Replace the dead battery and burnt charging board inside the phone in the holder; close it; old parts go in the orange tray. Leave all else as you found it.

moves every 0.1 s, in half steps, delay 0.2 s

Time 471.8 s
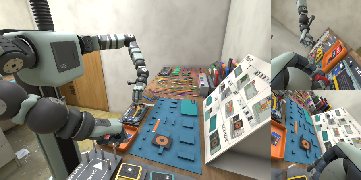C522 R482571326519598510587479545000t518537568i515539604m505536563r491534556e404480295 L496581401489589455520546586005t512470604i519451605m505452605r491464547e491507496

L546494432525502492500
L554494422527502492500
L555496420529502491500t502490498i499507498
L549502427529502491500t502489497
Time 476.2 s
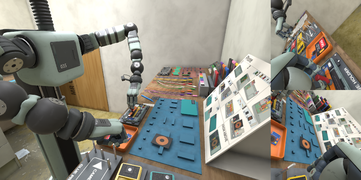C522 R482571326519598510587479545000t518537568i515539604m505536563r491534556e404480295 L492582399499599490524510597005t512470605i520452605m505452606r491464547e494492482

L502506502498494500500
L500506502
L498506502
L498504502
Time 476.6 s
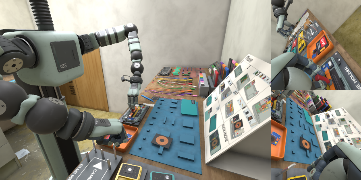C522 R482571326519598510587479545000t518537568i515539604m505536563r491534556e404480295 L492583399499599489520511597005t512470604i520452605m505452606r491464547e494493483

hold
hold
L501504506486500503500
L502508510473500506500
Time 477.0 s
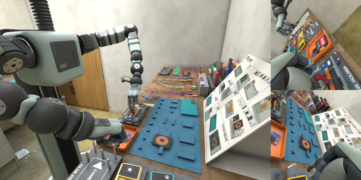C522 R482571326519598510587479544000t518537568i515539604m505536563r491534556e404480295 L492584399499599489520511597005t512470604i520452605m505452606r491464547e494494483

L502508516469500507500
L502508518469500507500t502490498i498507498m500504498
L504508516467500508500t502490497i498509497m500506497
L504508518466500506500m500508496
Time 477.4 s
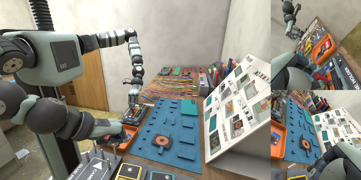C522 R482571326519598510587479544000t518537568i515539604m505536563r491534556e404480295 L492584400495595469519532593004t512468604i520450605m505451606r491464547e493502491

L504508518466500506500
L504510516469500507500t502493498i497511496
L501508514481500504500i497510496
L500504510
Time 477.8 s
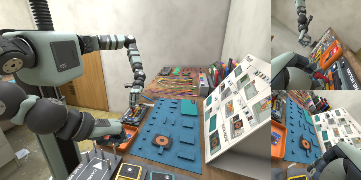C522 R482571326519598510587479544000t518537568i515539604m505536563r491534556e404480295 L493585402490584447517554582004t513466604i521449606m506450606r491464547e490512497

L501496506504500499500
L498486502510500498500e499482506
L498480500516500496500
L497476497518500496500t501493498i498511496m499506497
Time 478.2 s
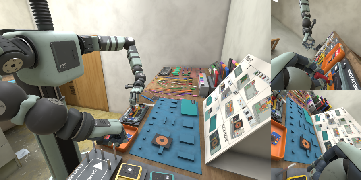C522 R482571326519598510587479544000t518537568i515539604m505536563r491534556e404480295 L493583402490584447517554583004t513467604i520449605m506451606r491464547e489511499

L497482495514500497500t500492498i499507498m499503499
hold
Lt501491497
hold
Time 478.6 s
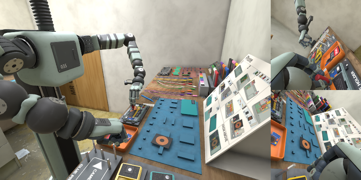C522 R482571326519598510587479545000t518537568i515539604m505536563r491534556e404480295 L493580402492589455518545587005t512470605i520451605m505453605r491464547e490506498

L498500502502500500500
L497500497514500497500
L493502489525500494500
L493502487531500493500
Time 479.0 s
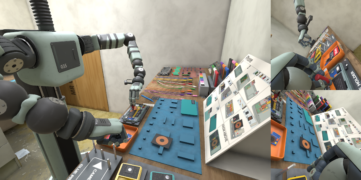C522 R482571326519598510587479545000t518537568i515539604m505536563r491534556e404480295 L493581402493591459519542589005t512469605i520451605m505453605r491464547e490504497

L493502487533500492500
L495502489533500492500
L494504491529500493500
L495502495518500496500
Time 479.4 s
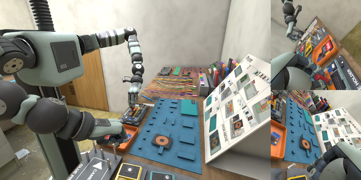C522 R482571326519598510587479544000t518537568i515539604m505536563r491534556e404480295 L492582400498598481521519596005t512469605i520451605m505453605r491464547e493495487

hold
hold
L498498502500500500500
hold
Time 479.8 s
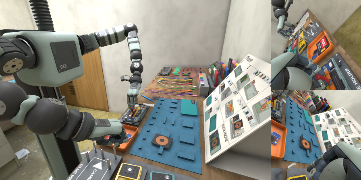C522 R482571326519598510587479545000t518537568i515539604m505536563r491534556e404480295 L492582399499599489521511597005t512469605i520451605m505453605r491464547e494493483

hold
L500502502498506500500
L501504506498512500500
L501506506498510500500
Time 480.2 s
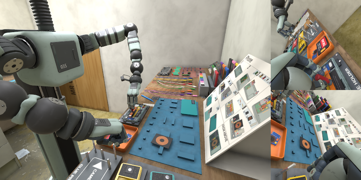C522 R482571326519598510587479544000t518537568i515539604m505536563r491534556e404480295 L492582399499599489522511597005t512469605i520451605m505453605r491464547e494493483

L500506502500504500500
L498506500
L498504500
L498502502
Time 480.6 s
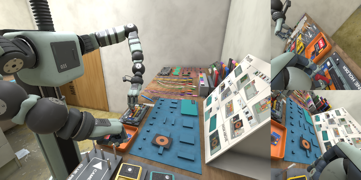C522 R482571326519598510587479544000t518537568i515539604m505536563r491534556e404480295 L492584399498599489526511596005t512469605i520451605m505453605r491464547e494493482

hold
hold
L497504495516500496500
L495506487531500491500e507474433
